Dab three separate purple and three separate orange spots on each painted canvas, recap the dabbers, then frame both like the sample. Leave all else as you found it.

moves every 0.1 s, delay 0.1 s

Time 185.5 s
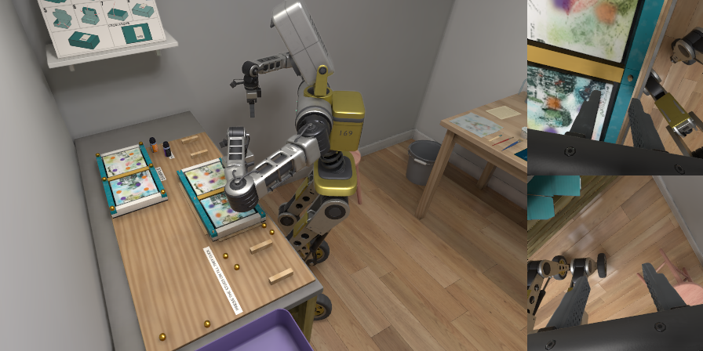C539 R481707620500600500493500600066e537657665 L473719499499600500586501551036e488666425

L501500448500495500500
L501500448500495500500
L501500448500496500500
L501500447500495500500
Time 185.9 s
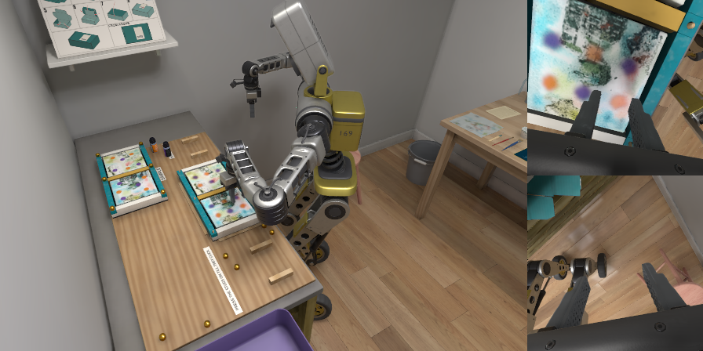C539 R481707620500600500493500600066e537657665 L473719476500600500582500557036e511659411

L502500447500495500500
L501500448499495500500
L501500448499495500500
L501500448500496500500
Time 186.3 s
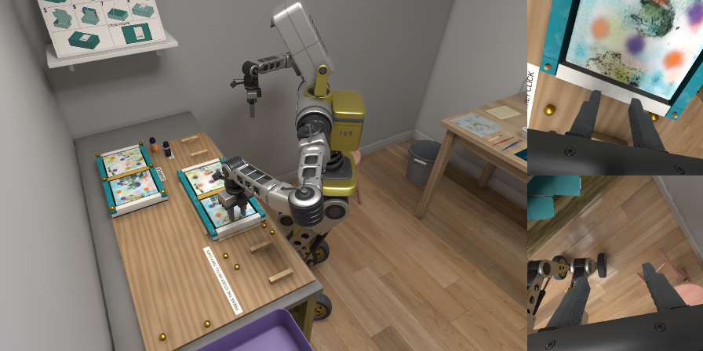C539 R481707620500600500493500600066e537657665 L474719453500600500578500563036e531651406

L501500447500496500500e531491499
L501501447500495500500e524495501
L501501450500495500500
L502506457499496500500
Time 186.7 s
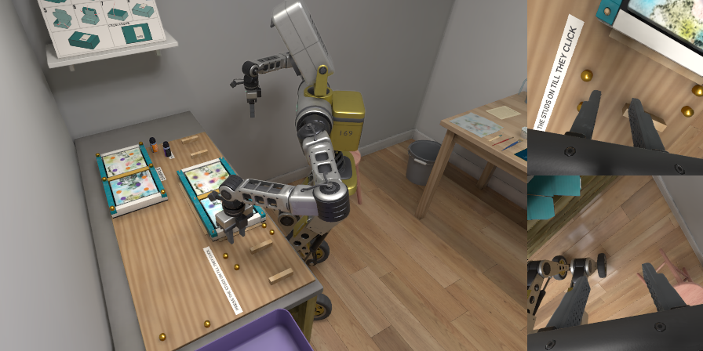C539 R481707620500600500493500600066e537657665 L475719429500600501573500568036e543648406

L501510467499497500500
L500512481
L500511492
L500506498500500500500
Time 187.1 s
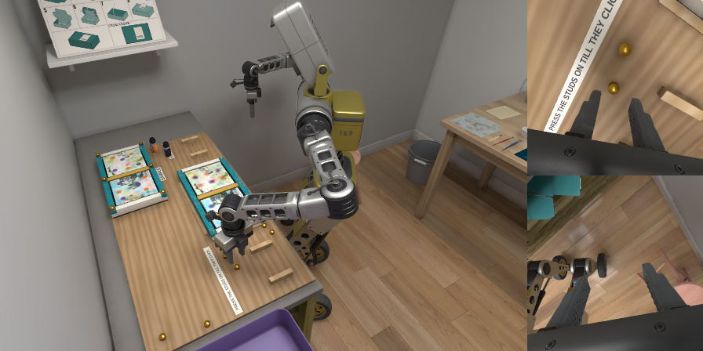C539 R481707620500600500493500600066e537657665 L476723417500600500570500571036e544647407

hold
hold
L500504501
L500508501
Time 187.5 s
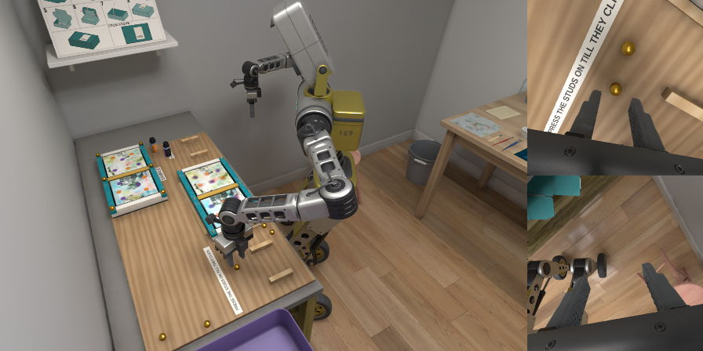C539 R481707620500600500493500600066e537657665 L475724417500600500570500571036e543647406

L500513501
L499516501
L499516501
L500515500
